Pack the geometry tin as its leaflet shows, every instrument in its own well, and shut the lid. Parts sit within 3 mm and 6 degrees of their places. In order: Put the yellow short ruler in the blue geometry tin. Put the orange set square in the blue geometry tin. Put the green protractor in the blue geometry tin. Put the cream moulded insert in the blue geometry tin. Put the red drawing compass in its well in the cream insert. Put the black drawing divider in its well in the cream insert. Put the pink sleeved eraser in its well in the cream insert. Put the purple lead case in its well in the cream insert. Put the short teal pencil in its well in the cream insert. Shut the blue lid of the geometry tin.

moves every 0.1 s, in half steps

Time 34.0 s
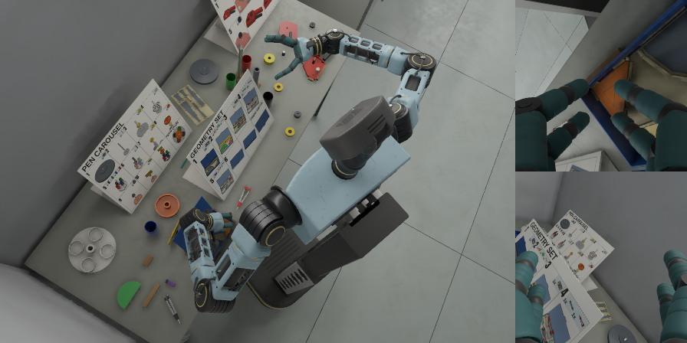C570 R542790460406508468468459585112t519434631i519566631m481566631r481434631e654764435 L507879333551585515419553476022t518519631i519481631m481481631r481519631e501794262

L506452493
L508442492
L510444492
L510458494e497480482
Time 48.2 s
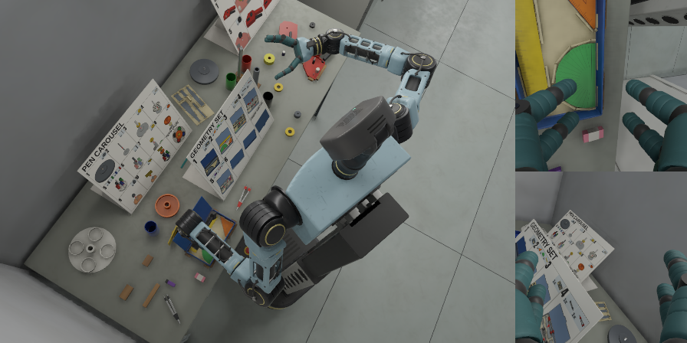C570 R542790460406508468468459585112t519434631i519566631m481566631r481434631e654764435 L495868310531593483582465456044t518530631i519470631m481470631r481530631e536807271

hold
hold
Le474486474
Le445472450
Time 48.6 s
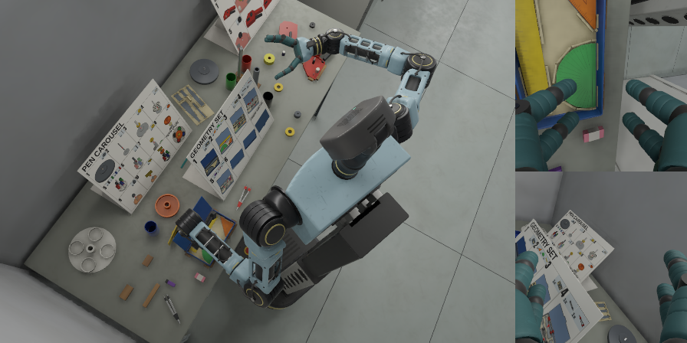C570 R542790460406508468468459585112t519434631i519566631m481566631r481434631e654764435 L495868310531593483582464456044t518530631i519470631m481470631r481530631e536806270

Le419458432
Le406448433
Le400440440
Le396434449
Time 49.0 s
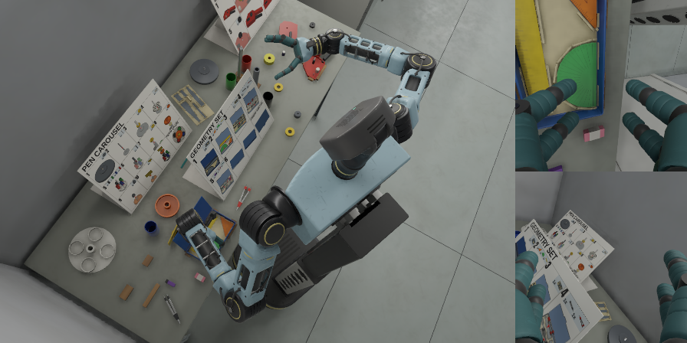C570 R541790459406508468468459585112t519434631i519566631m481566631r481434631e654764435 L495868310531594483582465456044t518530631i519470631m481470631r481530631e522799259

Le393430460
Le390426472
Le407434485
hold
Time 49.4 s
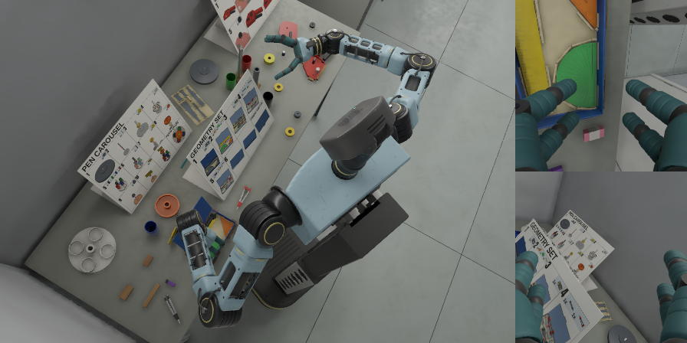C570 R541790460406508468468459585112t519434631i519566631m481566631r481434631e654764435 L495868310531593483582465456044t518530631i519470631m481470631r481530631e504788254

hold
hold
hold
L487472501502490501500t500497500i500504500m500504500r500496500
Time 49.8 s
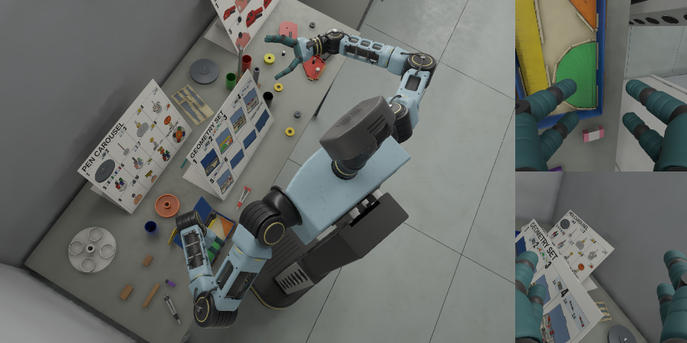C570 R542790459406508468468459585112t519434631i519566631m481566631r481434631e654764435 L495868310532593483582464456044t518530631i519470631m481470631r481530631e501785253

L471442507506478502500t500488500i500512500m500512500r500488500
L452408510510466503500t500488500i500512500m500512500r500488500
L442390513512458503500t500488500i500512500m500512500r500488500
L434380515512452503500t500498499i500504499m500504499r500496499
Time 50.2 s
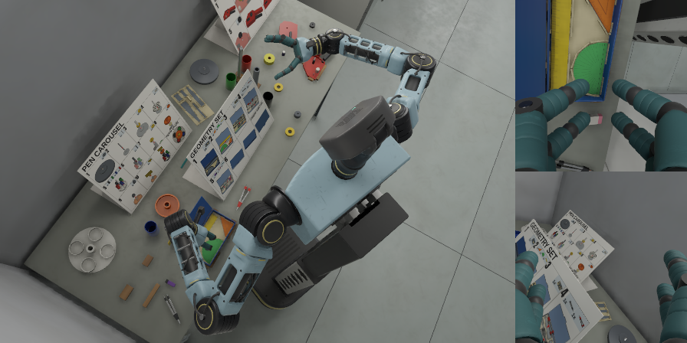C570 R541790459406508468468459585112t519434631i519566631m481566631r481434631e654764435 L487853312532595495590468471017t518516631i519483631m481483631r481517631e502781250

L429378516511448505500t500490496i500516494m500516494r500484494
L425380517512444508500t500495500i500505500m500505500r500495500
L421382518514440508500t500498501
L416386520514436510500i500497502m500497502r500503502
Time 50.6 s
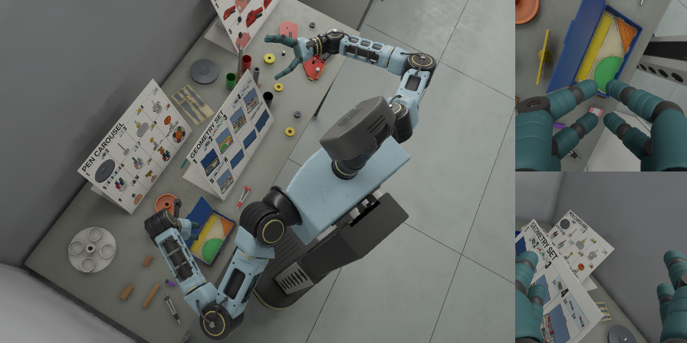C570 R542790459406508468468459585112t519434631i519566631m481566631r481434631e654764435 L474834316527596512596473499007t518512630i519489630m481489630r481511630e506781248

L411392523513434512500t500492497i500513495m500513495r500487495
L404400526513428514500t500501500i500500501m500500501r500500501
L397410528512424516500t500494498i500509496m500509496r500491496
L390424530513418520500t500503502i500495502m500496502r500505502
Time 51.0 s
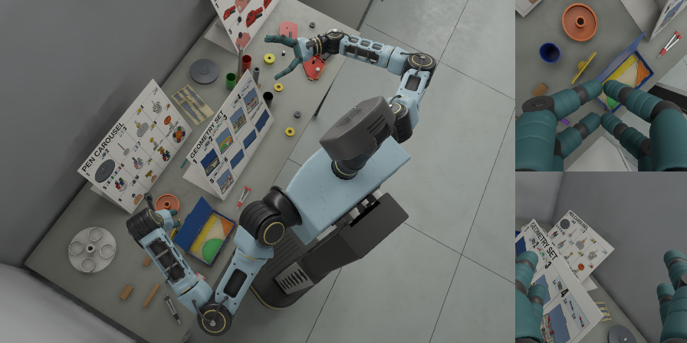C570 R541790459406508468468459585112t519434631i519566631m481566631r481434631e654764435 L457817320512596527591479536000t518508629i519494629m481493629r481506629e503783251

L388440531510418524500i500495502e459498520
L401460527509426521500
L421476522505442518500r500502501
L453488514505464512500
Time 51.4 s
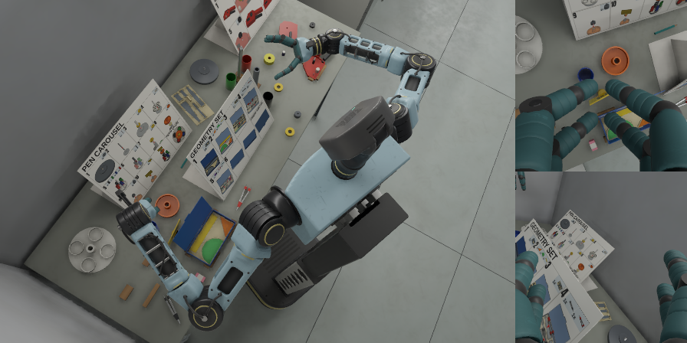C570 R541790459406508468468459585112t519434631i519566631m481566631r481434631e654764435 L441811325490595531572486568006t518511631i519489631m481489631r481511631e497783255

L478494506502482509500
hold
hold
hold
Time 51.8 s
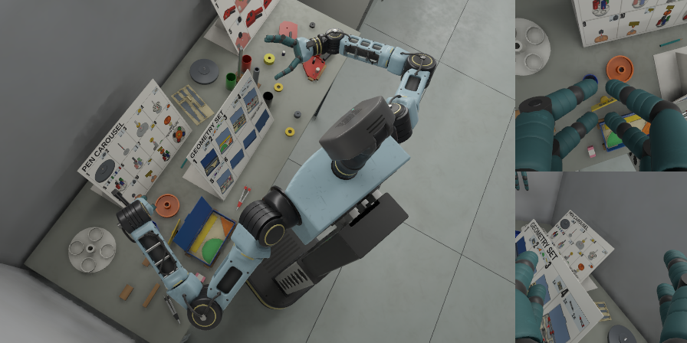C570 R542790459406508468468459585112t519434631i519566631m481566631r481434631e654764435 L439811325486594531569487571006t518512631i519489631m481489631r481511631e496783255

hold
B500500497
B502500489
B504500478
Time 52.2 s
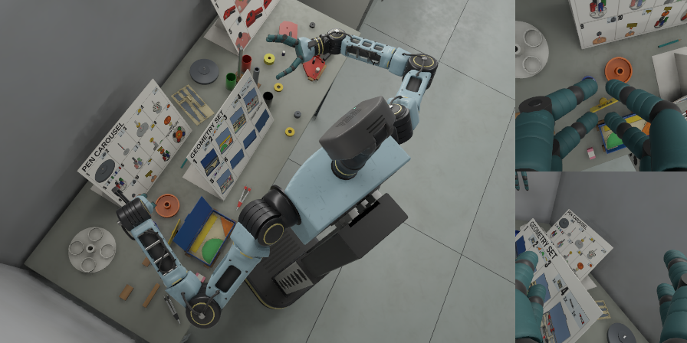C570 R544790460405508470470459586112t519434631i519566631m481566631r481434631e655764435 L439811328487594531571487570006t518512631i519489631m481489631r481511631e495783256

B507500465
B508500454
B510500444
B512500435
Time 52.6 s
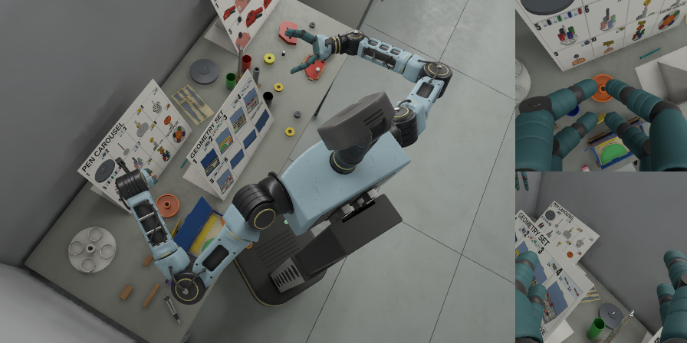C570 R560790468402508484482459589112t519434631i519566631m481566631r481434631e666764428 L438811352491594532579487559006t518512631i519489631m481489631r481511631e485783271

L503498497 B514500428
B514500422
B514500419
B515500417
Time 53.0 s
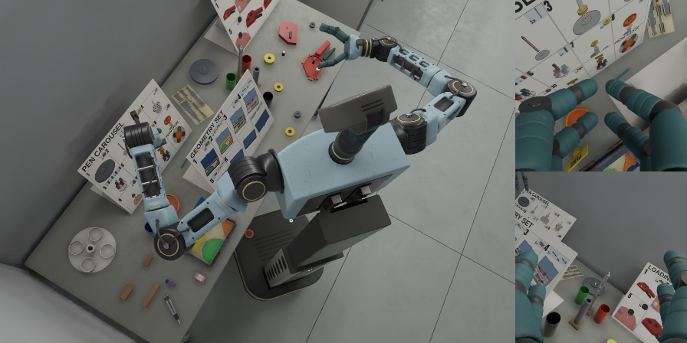C570 R589790475401508506502459591112t519434631i519566631m481566631r481434631e682764413 L444811389498594533591487540006t518512631i519489631m481489631r481511631e472783298

B515500418
B515500420
B514500425
B512500431
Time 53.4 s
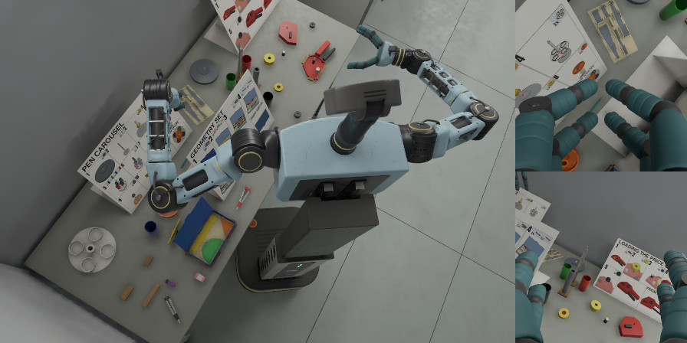C570 R618790475404508528522459589112t519434631i519566631m481566631r481434631e696764393 L457811424506594533597487519006t518512631i519489631m481489631r481511631e465783330

B511500439
B509500448
B508500458
B505500470
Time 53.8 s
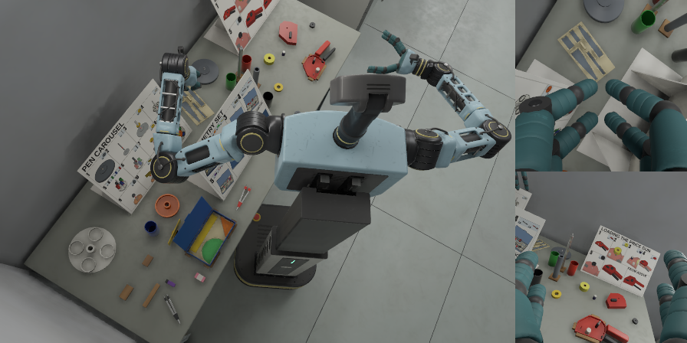C570 R636790472409508541535459584112t519434631i519566631m481566631r481434631e702764378 L470811443510594532599487505006t518512631i519489631m481489631r481511631e464783351

B503500482
hold
hold
hold
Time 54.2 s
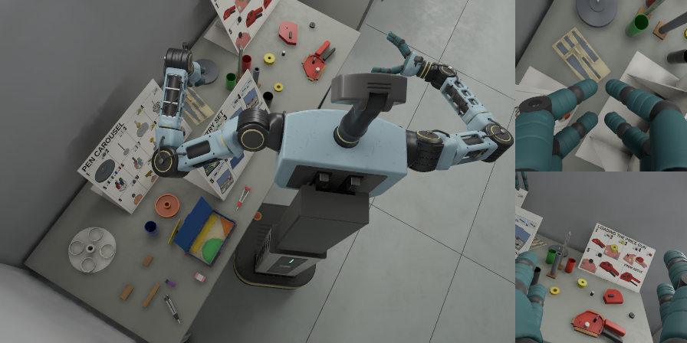C570 R639790471410508543536459584112t519434631i519566631m481566631r481434631e703764375 L472811446511594532599487503006t518512631i519489631m481489631r481511631e464783356

hold
hold
hold
hold
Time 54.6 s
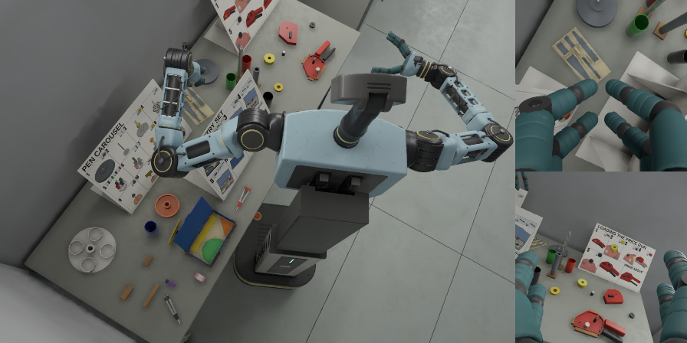C570 R639790471410508543536459584112t519434631i519566631m481566631r481434631e703764375 L472811446511594532599487503006t518512631i519489631m481489631r481511631e464783356

hold
L506514522502496501500
L510530553504492501500
L518550586508486502500
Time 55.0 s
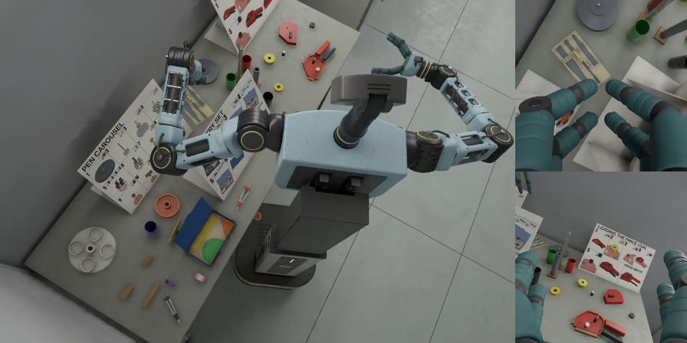C570 R639790471410508543536459584112t519434631i519566631m481566631r481434631e703764375 L473814451510594533599487505006t518512631i519489631m481489631r481511631e463783358

L522562603510482503500
L522574610511480505500
L520582603513478506500
L510596571514474508500
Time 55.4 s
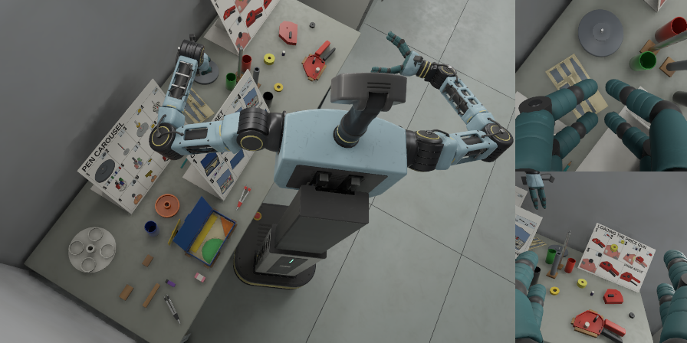C570 R639790471410508543536459584112t519434631i519566631m481566631r481434631e703764375 L476826469503593538598490516006t518512631i519489631m481489631r481511631e461781371

L497606534514470508500
L479616501512466509500
L462622486508460508500e533548484
L452626487506456510500e539550494
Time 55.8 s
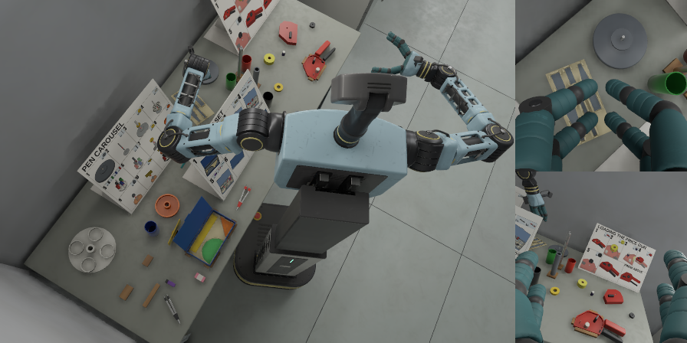C570 R639790471410508543536459584112t519434631i519566631m481566631r481434631e703763375 L472845471491590542593493535006t518512631i519489631m481489631r481511631e466788372

L447624498503452511500e548554513
L445622510503452511500e558558532
L450614517501454513500e562554546
L458594518501460511500
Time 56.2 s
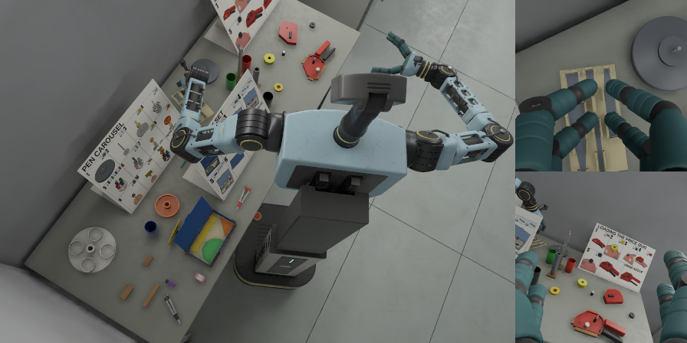C570 R639790471410508543536459584112t519434631i519566631m481566631r481434631e703764375 L463865472475589538581498559006t518512631i519489631m481489631r481511631e475797376

L470570512500470508500
L482542505500482506500
hold
hold
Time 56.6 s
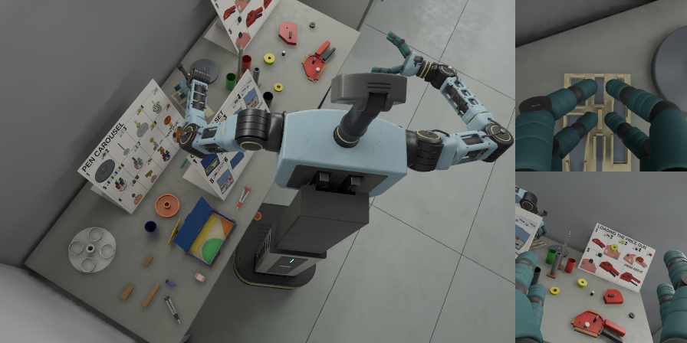C570 R639790471410508543536459584112t519434631i519566631m481566631r481434631e703764375 L459872474469589535575500567006t518512631i519489631m481489631r481511631e480800381

hold
hold
L499500502495500495500
L497502503487500488500
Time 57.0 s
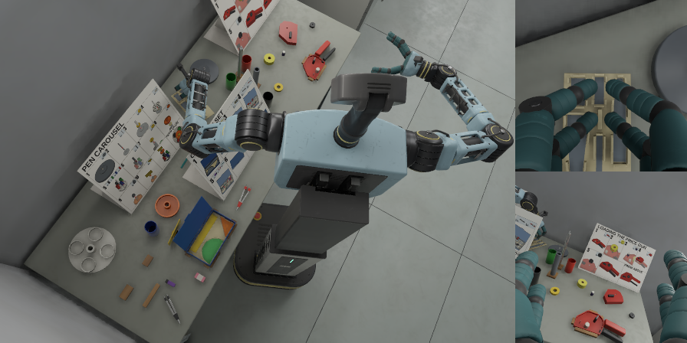C570 R639790471410508543536459584112t519434631i519566631m481566631r481434631e703764375 L459873474470589534574500567006t518512631i519489631m481489631r481511631e481801382

L493508504479500480500
L491512504473500476500
L491522504473500476500
L493530504477500479500
